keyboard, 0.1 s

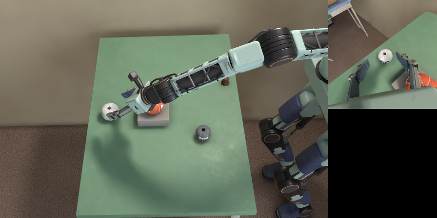R -204 1122 867, -65 68 33, 45 0 89, 94. Camera 2030, -3 80 60, 100 3 0

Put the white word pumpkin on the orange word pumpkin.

> a3 f8 w2 e1 j1
